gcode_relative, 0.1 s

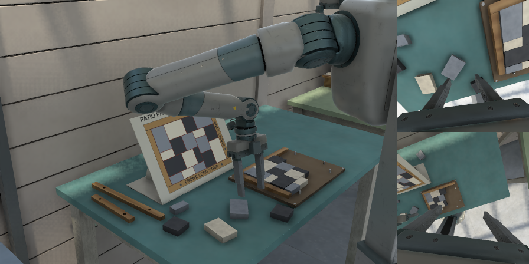R 498 -156 1359, 0 0 -100, 0 -100 0, 128. L 249 279 962, -20 -6 -98, 28 -96 0, 73. Base. Camera -787 847 1628, 87 -32 -38, -35 -94 1

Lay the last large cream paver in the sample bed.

T2 G91 G1 X-9.3 Y21.6 Z-1.0
